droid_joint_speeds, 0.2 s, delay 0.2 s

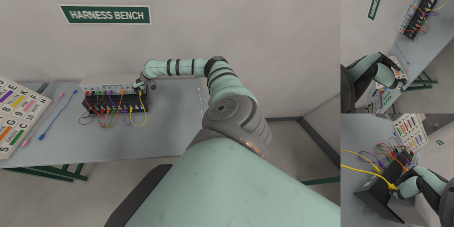R joints 48 71 -55 90 96 -48 -9, 536 -337 152, 13 -14 -98, 72 70 0, 2, tips 13 28 104, 13 48 105, 5 37 54. L joints 66 88 -51 106 112 -68 7, 499 325 353, 17 18 -97, -72 70 0, 15, tips 13 -20 104, 13 -59 105, 5 -36 62. Torso joints 359. Base. Head -49 51. Camera 57 -57 633, 39 -47 -79, -75 -66 2

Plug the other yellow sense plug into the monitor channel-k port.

[0.00, -0.03, 0.02, -0.12, 0.10, -0.01, -0.14, 1.00, 0.000, 0.000, 0.000, 0.000, 0.000, 0.000, 0.000, 0.000, 0.000, 0.00, 0.00, 0.00, 0.00, 0.00, 0.00, 0.01, 0.81, 0.000, 0.000, 0.000, 0.000, 0.000, 0.000, 0.000, 0.000, 0.000, 0.000, 0.000, 0.000, 0.00, 0.00, 0.00]
